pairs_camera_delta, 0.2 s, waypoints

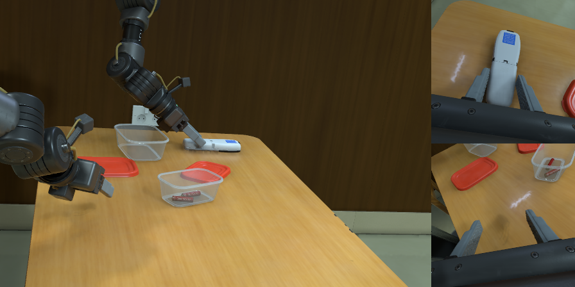R -239 80 1137, 15 31 94, 96 18 -22, 76. L -46 -12 1629, 67 64 37, 23 30 -93, 46. Camera 474, 11 -95 -28

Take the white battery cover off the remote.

L: position x=+0 y=+0 z=+0 rotation rx=-0.1 ry=+0.0 rz=+0.0 grip=-11
